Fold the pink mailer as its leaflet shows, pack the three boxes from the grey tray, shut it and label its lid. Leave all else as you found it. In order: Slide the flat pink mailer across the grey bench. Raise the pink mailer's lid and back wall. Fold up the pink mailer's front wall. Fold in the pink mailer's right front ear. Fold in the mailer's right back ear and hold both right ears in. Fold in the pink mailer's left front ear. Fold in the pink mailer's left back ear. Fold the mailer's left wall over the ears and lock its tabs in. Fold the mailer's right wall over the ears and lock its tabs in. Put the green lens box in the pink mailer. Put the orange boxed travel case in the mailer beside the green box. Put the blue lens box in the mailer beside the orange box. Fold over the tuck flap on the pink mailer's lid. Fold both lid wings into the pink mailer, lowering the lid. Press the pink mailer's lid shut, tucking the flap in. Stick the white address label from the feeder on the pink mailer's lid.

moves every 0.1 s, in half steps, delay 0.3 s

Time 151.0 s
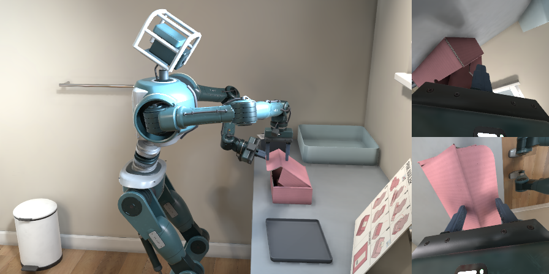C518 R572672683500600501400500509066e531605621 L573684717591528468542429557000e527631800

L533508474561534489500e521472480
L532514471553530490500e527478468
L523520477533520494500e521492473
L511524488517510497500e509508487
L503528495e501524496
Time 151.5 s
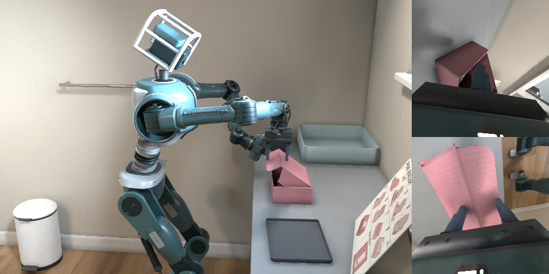C518 R572672683500600501400500509066e531605621 L579685713582539459542409499000e528624800

L500526500502500501500e497528498
L499526502e498518499
hold
hold
R511512495497500476500e495482489
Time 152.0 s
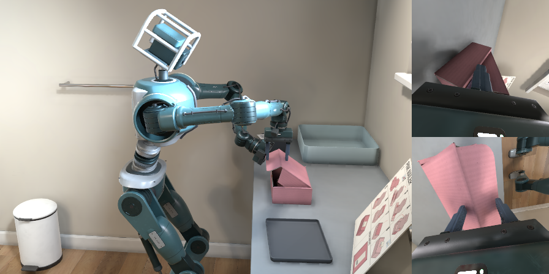C518 R572672683501600501400500509066e531605621 L582688709581542458537409480000e531625796

R519520494494500452500
R521522495496500453500
R521520497499500470495
R521520497499500480500
R518524498499500487494
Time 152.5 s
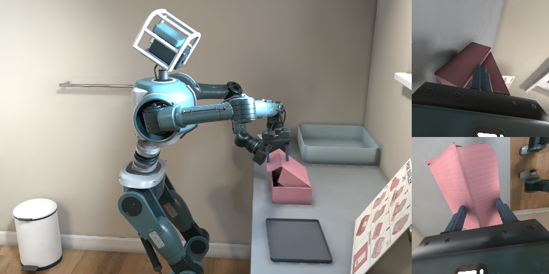C518 R573673683517599498402517509066e530602619 L582688709581541458536409481000e531626796

R511532498498500492500
R504536498499500494500
R500534500501500506500
R500526500501500520500
R502520501502500528500
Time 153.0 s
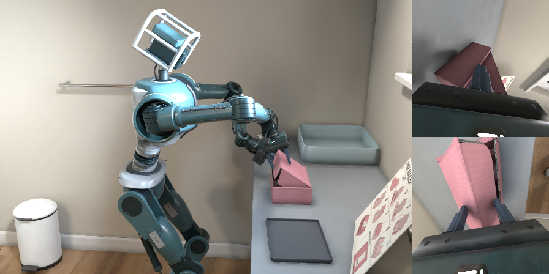C518 R577678682535593497407536509060e530603618 L582688709581541458536409481000e531626796

R502516501502500528504
R503514499501500523500
R500512500501500516500
R500512500
Re501500503
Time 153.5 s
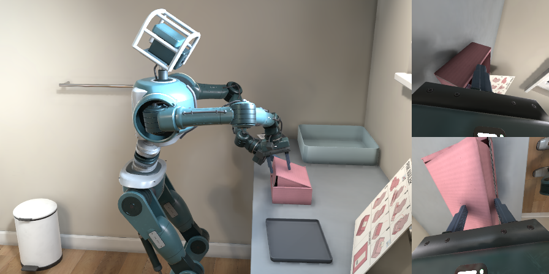C518 R576683682522597498403523509064e531608620 L582688709581541458536409481000e531626796

hold
hold
R492514502501498516503
R479518503502498526506
R465520505502500526500
